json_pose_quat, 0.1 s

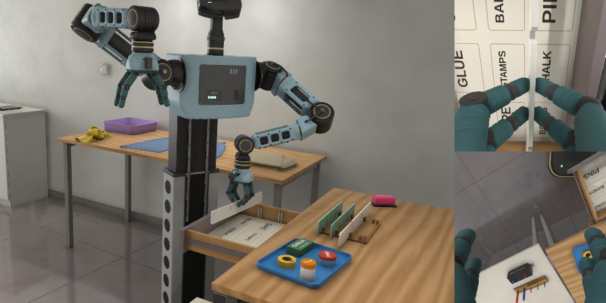R 358 -405 1253, 0 0 -100, 0 100 0, 112, tips 19 -66 131, 19 66 131, -19 66 131, -19 -66 131. L 205 40 849, 3 -5 -100, -87 -49 0, 0, tips 19 9 129, 19 -7 128, -19 -7 129, -19 9 129. Base. Camera 1585 -885 1411, -83 52 -22, 52 85 5
{"right": {"position": [0.358, -0.405, 1.253], "rotation": [0.001, 0.000, -1.000, -0.001], "gripper": 0.112, "thumb": [0.019, -0.066, 0.131], "index": [0.019, 0.066, 0.131], "middle": [-0.019, 0.066, 0.131], "ring": [-0.019, -0.066, 0.131]}, "left": {"position": [0.205, 0.040, 0.849], "rotation": [0.013, 0.862, -0.506, 0.024], "gripper": 0.000, "thumb": [0.019, 0.009, 0.129], "index": [0.019, -0.007, 0.128], "middle": [-0.019, -0.007, 0.129], "ring": [-0.019, 0.009, 0.129]}, "base": [0.000, 0.000, 0.000]}

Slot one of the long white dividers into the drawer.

{"right": {"rotation": [0.001, 0.000, -1.000, 0.000]}, "left": {"position": [0.206, 0.039, 0.841], "rotation": [0.039, 0.864, -0.501, 0.011], "thumb": [0.019, 0.002, 0.126], "index": [0.019, 0.008, 0.120], "middle": [-0.019, 0.008, 0.120], "ring": [-0.019, -0.009, 0.120]}}
